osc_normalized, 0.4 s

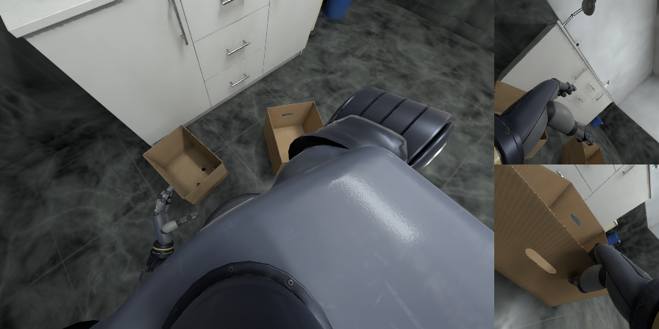R 123 -593 198, 14 -28 -95, 89 -38 25, 0, tips 16 35 125, 22 50 125, 4 49 123, -12 49 121, -26 51 109. L 290 75 551, 9 -99 8, -96 -11 -24, 96, tips 15 12 123, 21 -106 124, 4 -106 125, -13 -107 122, -28 -104 102. Camera 93 -35 1096, 28 -23 -93, -64 -77 0

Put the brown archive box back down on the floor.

[-0.001, -0.001, 0.035, -0.004, -0.002, 0.000, 0.73, -0.004, -0.090, 0.010, 0.002, 0.089, 0.009, 0.012, 0.075, 0.009, -0.004, 0.074, 0.006, -0.006, 0.064, 0.005, 0.000, 0.000, 0.000, 0.000, 0.000, 0.000, -1.00, 0.000, 0.000, 0.000, 0.000, 0.000, 0.000, 0.000, 0.000, 0.000, 0.000, 0.000, 0.000, 0.000, 0.000, 0.000]
